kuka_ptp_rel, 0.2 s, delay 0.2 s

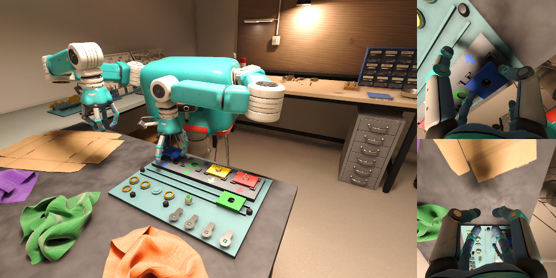R joints 98 47 -62 100 102 -102 -49, 446 -123 952, 1 -1 -100, -58 82 -1, 33, tips 0 -23 123, 23 0 123, 0 23 123, -23 0 123. L joints 90 41 -67 116 -87 94 -6, 373 83 855, 0 1 -100, -17 -99 -1, 59, tips 0 35 123, 75 0 122, 0 -37 123, -75 0 122. Torso joints 306. Base. Camera 919 432 1221, -83 -33 -46, -36 93 -3

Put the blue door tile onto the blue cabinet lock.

R: GRIP(32.8)
L: PTP_REL {A1 -0.03, A2 -0.08, A3 -0.05, A4 -0.21, A5 -0.08, A6 -0.03, A7 -0.15}
L: GRIP(43.6)
